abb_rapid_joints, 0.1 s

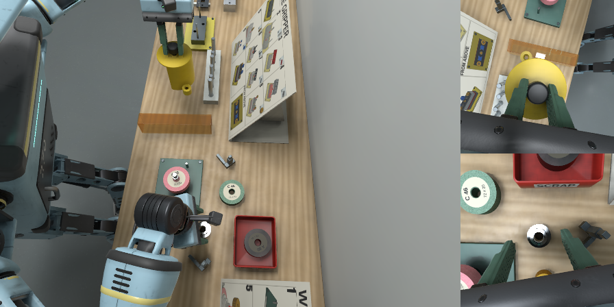R joints 98 60 -76 129 -113 89 67, 447 -253 63, 30 -1 -95, 0 -100 1, 67. L joints 114 43 -61 105 111 -101 147, 449 159 254, -7 -34 -94, -98 20 0, 27. Torso joints 432. Camera 480 -383 777, 10 40 -91, 98 -18 3
T_ROB_R: MoveAbsJ [97.7,59.9,-76.2,129.2,-112.6,88.6,67.4], vmax, fine, tool0;
T_ROB_R: g_MoveTo 66.6;
T_ROB_L: MoveAbsJ [114.3,42.7,-61.3,104.5,110.6,-101.3,146.8], vmax, fine, tool0;
T_ROB_L: g_MoveTo 26.7;
Set_torso [431.5];

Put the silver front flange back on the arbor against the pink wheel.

T_ROB_R: MoveAbsJ [94.8,59.7,-77.6,128.8,-116.3,86.3,67.7], vmax, fine, tool0;
T_ROB_R: g_MoveTo 50.2;
T_ROB_L: MoveAbsJ [114.3,42.7,-61.2,104.5,110.7,-101.3,146.8], vmax, fine, tool0;
T_ROB_L: g_MoveTo 0.0;
